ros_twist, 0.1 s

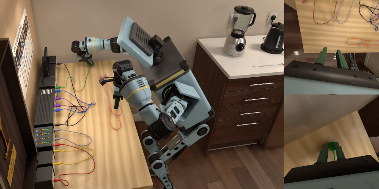R 474 -636 24, -51 -21 -83, -85 29 44, 23. L 408 289 320, 14 -3 -99, -22 -98 0, 31. Base. Camera 565 1364 1184, -20 -78 -59, -97 22 5

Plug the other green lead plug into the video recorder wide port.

right_twist: {linear: {x: -0.023, y: 0.010, z: -0.007}, angular: {x: -0.20, y: -0.45, z: -0.02}}
right_gripper: {position: 0.022}
left_twist: {linear: {x: 0.000, y: 0.000, z: 0.000}, angular: {x: 0.00, y: 0.00, z: 0.00}}
left_gripper: {position: 0.031}
cmd_vel: {linear: {x: 0.000, y: 0.000}, angular: {z: 0.00}}
